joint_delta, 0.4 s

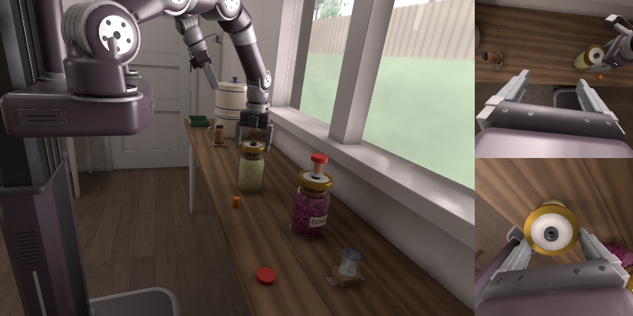R joints -31 54 21 68 1 38 154, 476 60 918, 0 1 -100, 83 -55 0, 91. L joints 25 5 14 136 82 16 66, 386 274 1101, 46 -8 -89, -17 -98 0, 94. Torso joints 809. Base. Camera 123 -784 1219, 31 88 -35, 95 -31 7

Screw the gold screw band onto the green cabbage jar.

R496501501500501499603503 L501501499500499500501500 B500500500
